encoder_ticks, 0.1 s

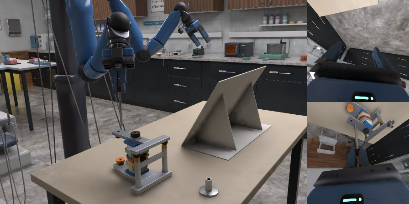R joints 42 3 128 -18 -103 26, 346 -544 266, 13 -51 -85, 97 24 0, 13. L joints 15 17 127 0 -110 25, 549 340 351, 55 14 -82, -57 78 -24, 94. Torso joints 830. Base. Camera 631 -1333 439, -22 94 -25, 98 22 -4
2526,2083,3505,1848,873,2343,13,2218,2244,3491,2050,802,2335,94,830,0,0,2048

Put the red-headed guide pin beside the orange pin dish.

2538,2062,3510,1853,889,2339,0,2217,2245,3489,2049,803,2336,94,831,0,0,2048
